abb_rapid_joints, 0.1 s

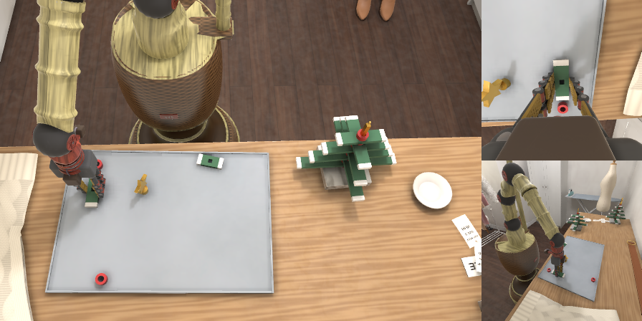R joints 19 9 32 97 0 41 -18, 531 -170 31, 1 -1 -100, -2 -100 1, 32. Torso joints 148. Base. Camera 955 174 1080, -43 5 -90, 3 100 4
MoveAbsJ [18.8,9.3,31.9,96.8,-0.2,41.3,-17.7], vmax, fine, tool0;
g_MoveTo 31.7;
Set_torso [147.7];
Set_base [0.0,0.0,0.0];

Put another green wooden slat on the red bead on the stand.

MoveAbsJ [18.8,9.3,31.9,96.8,-0.1,41.3,-17.8], vmax, fine, tool0;
g_MoveTo 1.2;
